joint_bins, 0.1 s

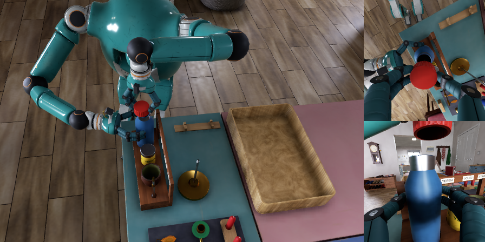R joints 70 42 -45 102 132 -34 17, 462 109 149, -8 100 -1, 100 8 1, 63, tips 0 -41 146, 12 39 147, -12 39 147. L joints 143 64 -85 101 -62 94 148, 476 115 274, 1 -1 -100, 18 98 -1, 43, tips 0 30 145, 12 -29 146, -12 -31 147. Torso joints 353. Base. Camera 1151 300 1069, -63 -4 -78, -15 99 6

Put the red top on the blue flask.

128 128 128 128 128 128 128 94 128 130 127 128 127 127 128 127 127 128 128 128 128 128 128 128 57 128 128 128 128 128 128 128 128 128 128 128 128 128
